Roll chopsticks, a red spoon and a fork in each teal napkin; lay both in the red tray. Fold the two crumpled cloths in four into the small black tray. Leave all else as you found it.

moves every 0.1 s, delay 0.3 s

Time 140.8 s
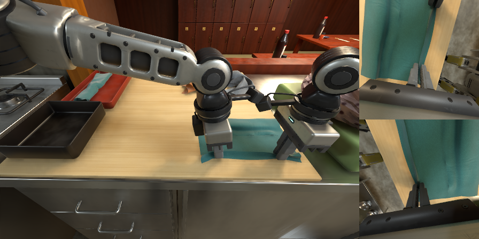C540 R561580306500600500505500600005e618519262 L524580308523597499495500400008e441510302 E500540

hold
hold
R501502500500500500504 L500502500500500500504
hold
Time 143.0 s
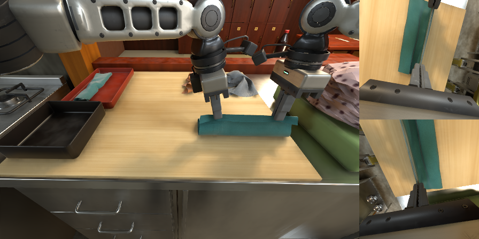C540 R562563326499600490505510599002e607511274 L525563327528596496495497400002e443511302 E500540

R501508525498500500500e483501516 L501508525
R501510524498500500500e482503517 L501509523499500498500
R501511522498500500500 L501510522499500498500
R501512520498500499500 L500512520499499498500
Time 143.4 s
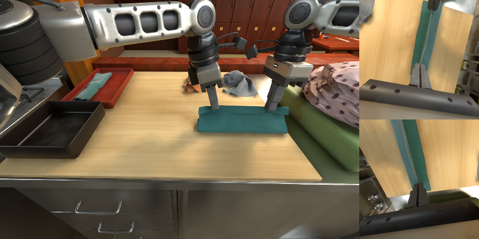C540 R563565336499599487505513599002e601511281 L525565338531595494495495400002e447516303 E500540

R501512518498500499500 L500512518499499499500
R500511515498500500500 L500511515
R501509512498500500500 L501509513500500499500
R500507509498500500500 L500508510
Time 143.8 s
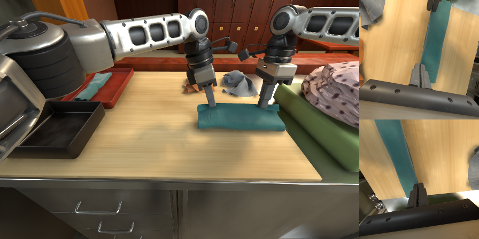C540 R564570345499599483505517598002e593514288 L526570347534594492495493400002e453521304 E500540

R500507508498500500500 L500506508500500499500
R500505506 L500505506
R500504504499500500500 L500504503
L500502501
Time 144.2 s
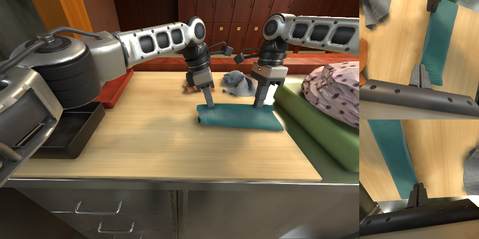C540 R564574350499598480505520598002e588517292 L526573352535593492495493400002e457525303 E500540

L500500501
hold
hold
R501501500 L500501500
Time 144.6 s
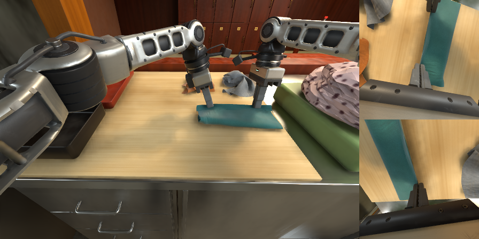C540 R564575351499598479505521598002e586518294 L526574353535593492495493400002e459526303 E500540

R501502500 L500502501
R500504501 L500504501
R500505501 L500505501
R500505501 L500505501
R500504501 L500504501
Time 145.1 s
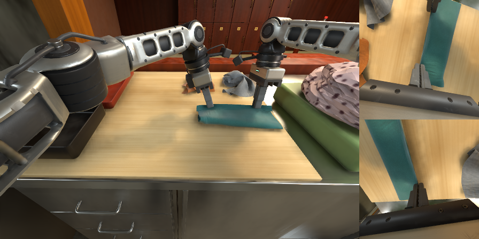C540 R564575351499598479505521598002e586519294 L526575353535593492495493400002e459526303 E500540

hold
hold
hold
R500500500500500500512 L500500500500500500512
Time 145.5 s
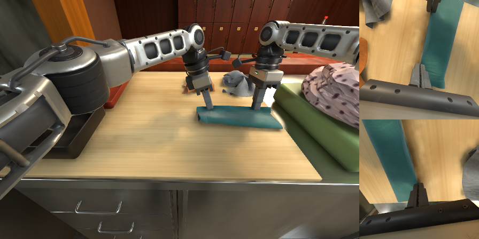C540 R564577351499598479505521598002e586520294 L526576353535593492495493400002e459527303 E500540

hold
hold
hold
hold
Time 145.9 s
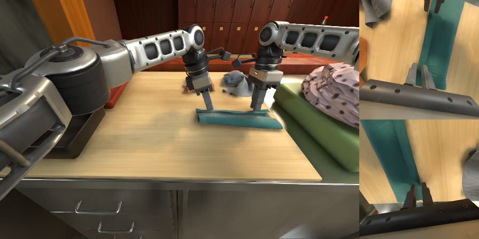C540 R564577351499598479505521598014e586520294 L526576353535593492495493400014e459527303 E500540

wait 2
R500497502500500500516 L500496502501500499540
R500493505501500500500 L500492505503500498540
R500488507502500500500 L500488507505500498535
R500485507503500500500 L500485507505500498500e494489499
